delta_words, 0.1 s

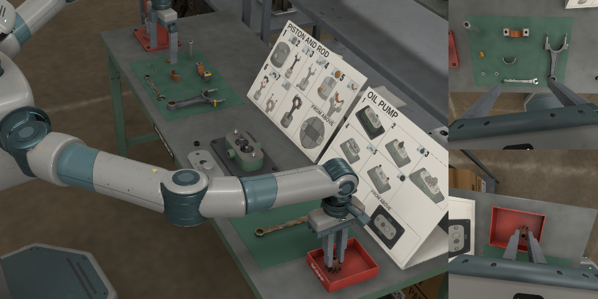R 295 1117 1009, 9 100 -2, -91 8 -41, 21. L -187 1005 1836, 0 100 0, 55 0 -83, 128. Base. Camera 1958, 1 61 79, 100 -2 0

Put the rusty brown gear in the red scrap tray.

R up 1 tipright 1 open 15 L right 0 tipaway 0 B500500500
